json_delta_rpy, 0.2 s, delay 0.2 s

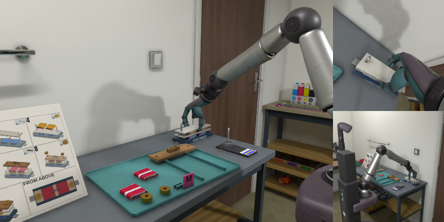R 651 -57 54, 0 0 -100, 100 0 0, 58, tips 15 10 124, 24 83 125, 7 83 125, -10 41 61, -22 39 56. Base. Camera -50 785 355, 70 -68 -21, -70 -72 0

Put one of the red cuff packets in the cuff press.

{"arm": {"position": {"x": -0.9, "y": 3.3, "z": 12.1}, "little": {"little_x": -0.2, "little_y": -0.1, "little_z": 1.3}}}
